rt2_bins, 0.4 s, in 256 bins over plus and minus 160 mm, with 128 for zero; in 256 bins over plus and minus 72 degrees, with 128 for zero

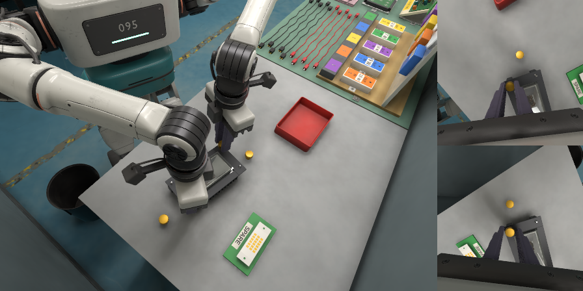R 579 -61 76, 0 0 -100, -95 30 0, 30. L 484 90 77, 0 0 -100, 100 -3 0, 20. Base. Camera 763 -142 613, -43 34 -84, 53 85 7

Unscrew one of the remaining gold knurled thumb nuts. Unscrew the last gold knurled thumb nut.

0 128 128 128 128 128 176 254 128 128 128 128 128 79 192 128 128 128
